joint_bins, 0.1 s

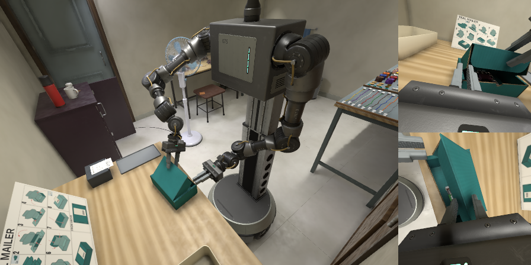R joints 62 20 -99 99 -42 -46 52, 501 -30 934, 42 30 -86, 90 1 44, 34. L joints -9 3 -48 78 50 16 12, 442 96 897, 100 -1 -3, -1 -100 0, 12. Torso joints 928. Base. Camera 690 583 1584, -41 -69 -60, -83 56 -8

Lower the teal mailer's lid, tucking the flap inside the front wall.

126 128 120 130 148 118 115 75 128 137 125 148 125 104 121 22 127 128 128 128
